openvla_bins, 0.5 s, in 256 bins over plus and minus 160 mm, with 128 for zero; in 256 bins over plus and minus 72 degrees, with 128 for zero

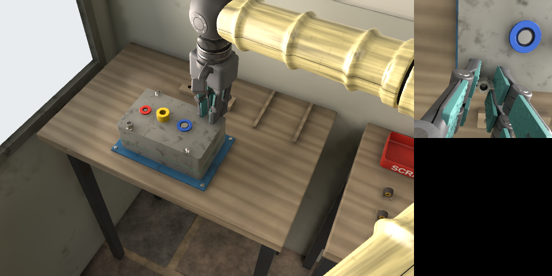R 12 -63 829, -1 64 77, -78 -49 40, 18. Camera 707, 0 -63 -77

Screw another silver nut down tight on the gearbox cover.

128 128 128 128 99 93 1
